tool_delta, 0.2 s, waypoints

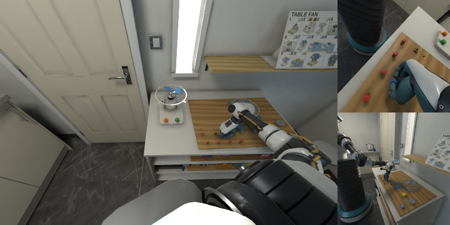R 389 692 407, 36 93 -8, -93 35 -10, 6, tips 17 32 106, 18 63 108, 6 44 74, -10 40 66, -22 39 59. Base. Head -26 47. Camera 705, 0 74 67, 100 0 0

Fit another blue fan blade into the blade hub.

R500500500500500500495t500504500i500496500m500500500r500500500l500500500 B500500500
